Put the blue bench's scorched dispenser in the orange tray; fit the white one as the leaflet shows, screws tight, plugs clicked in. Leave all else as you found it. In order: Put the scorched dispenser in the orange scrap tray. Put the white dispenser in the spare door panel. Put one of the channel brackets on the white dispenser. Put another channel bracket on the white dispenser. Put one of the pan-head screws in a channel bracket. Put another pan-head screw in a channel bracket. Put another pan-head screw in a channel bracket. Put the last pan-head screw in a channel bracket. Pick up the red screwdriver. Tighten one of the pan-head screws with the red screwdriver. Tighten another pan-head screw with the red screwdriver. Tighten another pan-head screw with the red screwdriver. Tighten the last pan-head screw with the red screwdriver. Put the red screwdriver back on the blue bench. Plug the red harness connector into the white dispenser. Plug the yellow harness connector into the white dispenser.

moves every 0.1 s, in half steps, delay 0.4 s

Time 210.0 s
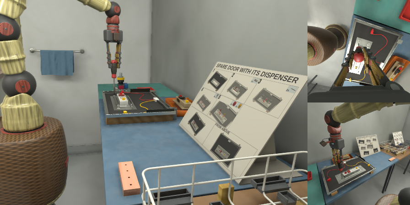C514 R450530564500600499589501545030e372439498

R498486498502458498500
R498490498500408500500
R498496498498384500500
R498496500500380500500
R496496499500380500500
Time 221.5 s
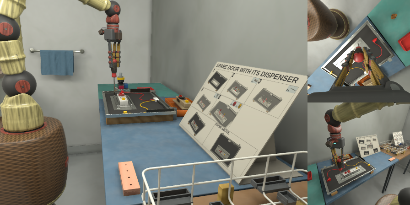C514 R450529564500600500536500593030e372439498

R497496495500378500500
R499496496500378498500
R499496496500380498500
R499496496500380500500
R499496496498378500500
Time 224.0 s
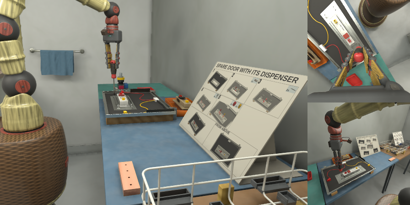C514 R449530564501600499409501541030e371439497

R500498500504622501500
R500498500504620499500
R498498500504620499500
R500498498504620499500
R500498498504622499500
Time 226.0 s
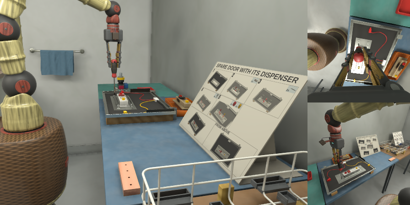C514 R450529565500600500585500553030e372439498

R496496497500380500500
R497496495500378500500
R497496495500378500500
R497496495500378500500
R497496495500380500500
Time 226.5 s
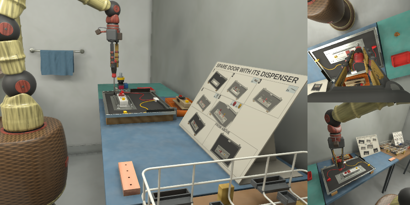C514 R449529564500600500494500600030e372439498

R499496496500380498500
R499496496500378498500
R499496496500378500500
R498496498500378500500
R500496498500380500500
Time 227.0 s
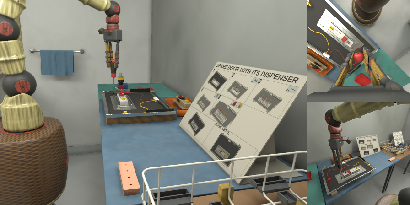C514 R449529564499600500410499543030e372439497

R499496496500380498500
R499496496500378498500
R499496496500386500500
R500502498500426500500
R500508498500470500500
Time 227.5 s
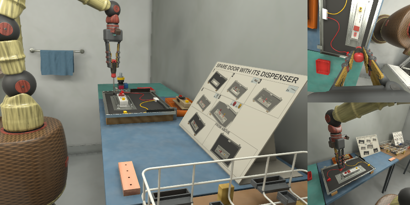C514 R449529564500600500419500441030e372439497

hold
R496500497
hold
hold
R498498498500544500500
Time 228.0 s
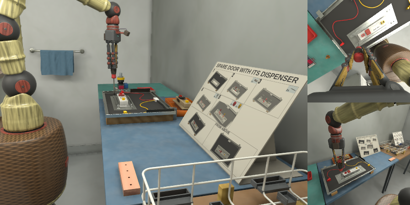C514 R450531564500600500472500404030e372439497

R496498499502588500500
R496498499502612500500
R496498499502614500500
R498498500502614502500
R498498500502612502500
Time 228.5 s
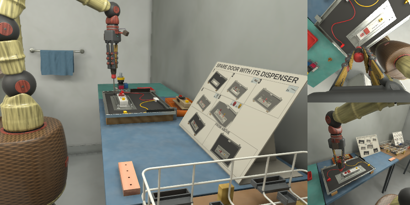C514 R450531564500600500454500411030e372439497

R496498499504612501500
R496498499504614501500
R496498499504614501500
R498498500504614501500
R498498500504612501500
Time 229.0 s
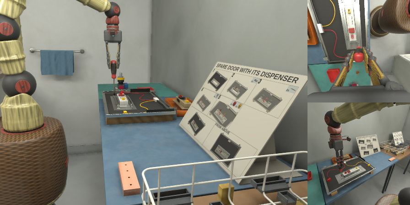C514 R450531564500600499400500491030e372439498

R498498500504612501500
R498498500504612501500
R500498500504614501500
R500498500504614501500
R500498500504614499500
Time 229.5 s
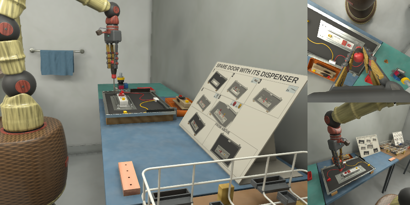C514 R449531564500600499438501579030e372439498

R498498500504612499500
R500498500504604499500
R500498500504568499500
R500498500504528499500
hold
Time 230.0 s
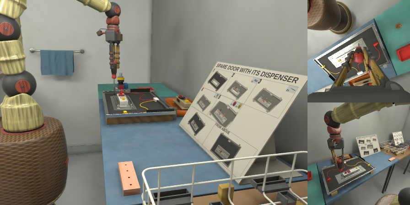C514 R450531564500600499533501594030e372439498

R498498500504500499500
hold
R498498500504506499500
R500498498504542499500
R500498498504580499500
R500498498504602499500
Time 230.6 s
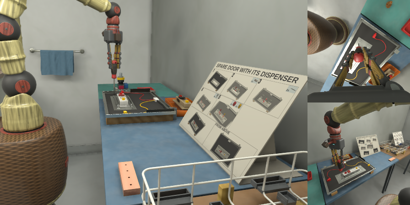C514 R450531564500600499568501573030e373439498

R500498498502608498500
R500498498502608498500
R498498498502602498500
R498498498502566498500
R498498498502526498500
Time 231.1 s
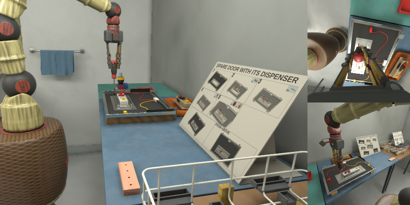C514 R450531564499600499594501535030e373439498

R498498498502504498500
hold
hold
R498492498
R498486498502492498500
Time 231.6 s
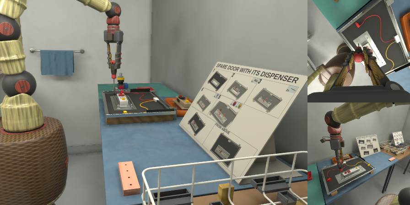C514 R450531564500600499595500468030e373439498

R498486500502452498500
R498490498500408500500
R498496498500384500500
R498496500500380500500
R496496499500380500500
R494494497500378500500
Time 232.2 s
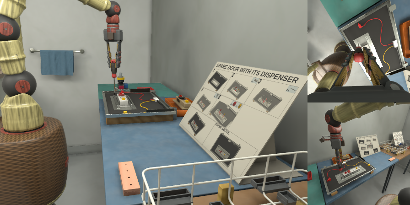C514 R450529564500600500599500489030e372439498

R496496497500378500500
R496496497500378500500
R496496497500378500500
R496496497500378500500
R497496495500380500500
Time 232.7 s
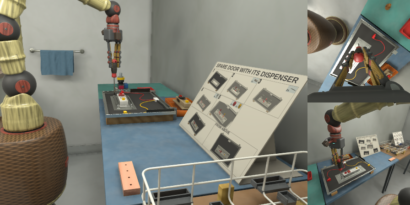C514 R450529565500600500557500582030e372439498

R497496495500380500500
R499496496500378500500
R499496496500378498500
R499496496500378498500
R497496495500378500500
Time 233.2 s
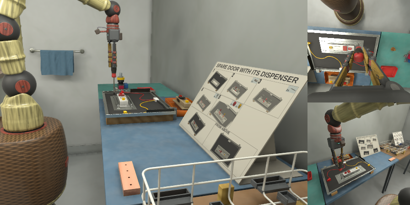C514 R449529564500600500456500590030e372439497

R499496496500378500500
R501496496500378500500
R501496496500378498500
R498496498500380498500
R498496498500380500500
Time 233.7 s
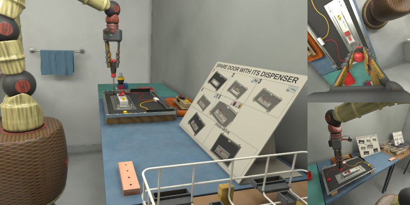C514 R449529564500600500400500504030e371439497

R498498498500386500500
R500502498500426500500
R498508498500478500500
R496506497500542500500
R496502497500592500500
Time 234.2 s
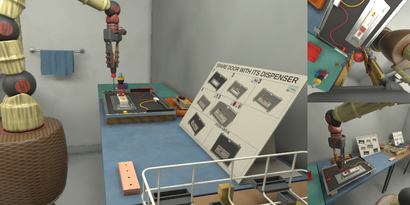C514 R450529564500600500449500414030e371439497

R496498497502618500500
R496498499502624500500
R496498499502624500500
R496498499502626500500
R498498500504626501500
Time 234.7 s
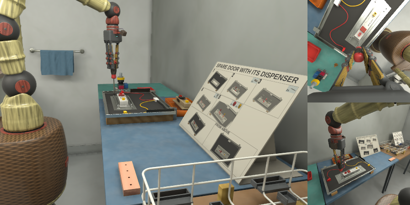C514 R450531564500600499433500426030e372439498

R498498500504618501500
R498498500504578501500
R498498500504536501500
hold
hold
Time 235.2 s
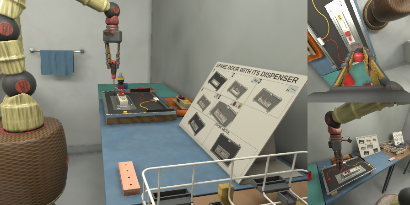C514 R449531564501600499403501523030e372439498

R498498500504552501500
R498498500504602501500
R498498502504628501500
R498498502504630499500
R500498500504630499500
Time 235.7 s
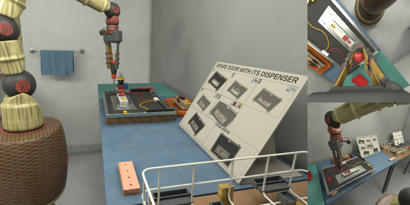C514 R449531564500600499412501547030e372439498

R500498500504624499500
R500498500504584499500
R498498500504540499500
hold
hold
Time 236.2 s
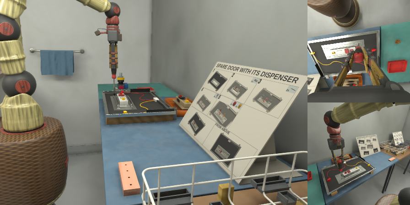C514 R449531564500600498497502600030e372439498

R500498498504534499500
R500498498504562499500
R500498498504578499500
R500498500504574499500
R500498500504552499500
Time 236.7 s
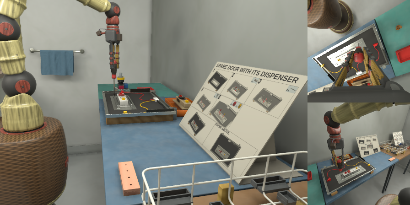C514 R449531564500600498522502598030e372439498

hold
hold
hold
R499482494504502499500
R503464486504488499500
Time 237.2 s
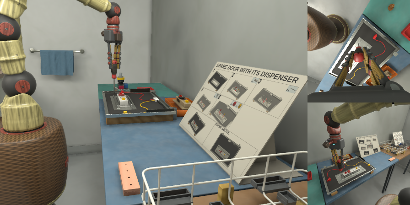C514 R450531564500600498563501577030e373439499

R507448467504450499500
R508448449500412498500
R512458439498392500500
R514460440498388500500
R514462440498388500500
R512464437498388500500
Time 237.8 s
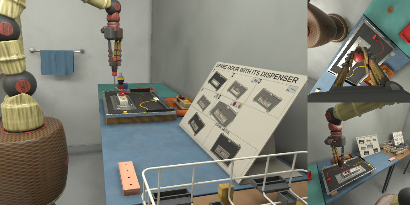C514 R451526562500600501552499585030e370439496

R512468437498388500500
R514476438498388500500
R514486440498388498500
R512496439498388498500
R512502437498388500500
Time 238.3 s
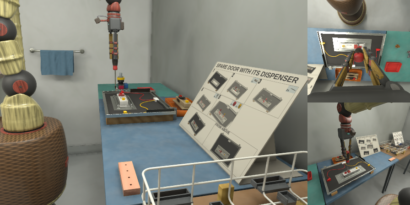C514 R454516547500600501459499591030e366438491

R512504437498388500500
R514508438498388500500
R512510437500388498500
R512510437500390500500
R510510439498392500500
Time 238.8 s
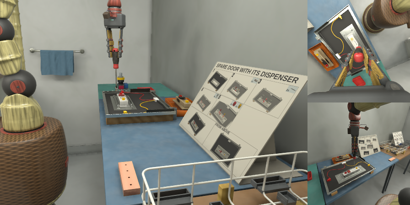C514 R458514532500600501401500516030e362438489

R511516445498400498500
R509522455498416498500
R503514472498450500500
R498504487498480500500
hold
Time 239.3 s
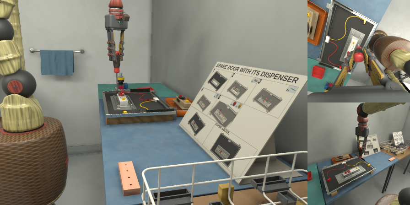C514 R461517516499600501431500428030e362438489

hold
hold
hold
R500498498
R500498500
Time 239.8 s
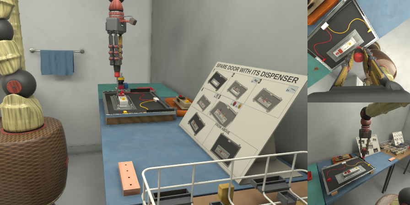C514 R463521510500600500465500406030e361438489

R500498500
hold
hold
hold
hold
hold
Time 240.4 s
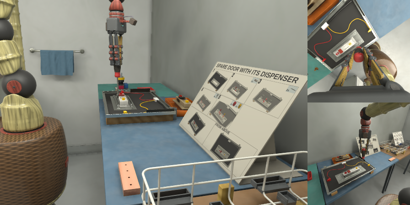C514 R463521511500600500464500407030e362438489

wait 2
R498508498
R496520497
R496526497
R498522498
R498516498
R498514498
R496510497
R498508498
